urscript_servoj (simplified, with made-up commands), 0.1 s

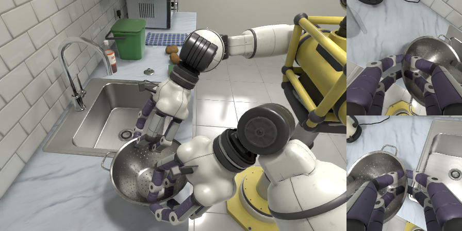R joints 88 -15 -65 68 54 -88 149, 766 344 295, 46 33 -83, 33 -93 -18, 0, tips 29 -12 233, 29 10 233, -29 11 234, -29 -10 233. L joints 63 69 -36 124 -111 98 -17, 683 539 295, 57 6 -82, 42 -88 23, 0, tips 29 13 234, 29 -9 234, -29 -10 233, -29 12 233. Torso joints 523. Camera 642 794 841, 5 -73 -68, -100 -8 1
right: servoj([1.5307, -0.2660, -1.1273, 1.1955, 0.9384, -1.5313, 2.6089])
right: rq_move(255)
right: set_thumb([0.029, -0.012, 0.233])
right: set_index([0.029, 0.010, 0.233])
right: set_middle([-0.029, 0.011, 0.234])
right: set_ring([-0.029, -0.010, 0.233])
left: servoj([1.1077, 1.1994, -0.6206, 2.1652, -1.9349, 1.7165, -0.3023])
left: rq_move(255)
left: set_thumb([0.029, 0.013, 0.234])
left: set_index([0.029, -0.009, 0.234])
left: set_middle([-0.029, -0.010, 0.233])
left: set_ring([-0.029, 0.012, 0.233])
set_torso([0.523])

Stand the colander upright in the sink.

right: servoj([1.5370, -0.2695, -1.1251, 1.1909, 0.9363, -1.5382, 2.6137])
right: set_thumb([0.029, 0.016, 0.219])
right: set_index([0.029, -0.029, 0.211])
right: set_middle([-0.029, -0.031, 0.209])
right: set_ring([-0.029, 0.028, 0.211])
left: servoj([1.1187, 1.1930, -0.6201, 2.1618, -1.9326, 1.7305, -0.3021])
left: set_thumb([0.029, -0.015, 0.219])
left: set_index([0.029, 0.030, 0.210])
left: set_middle([-0.029, 0.029, 0.210])
left: set_ring([-0.029, -0.028, 0.210])
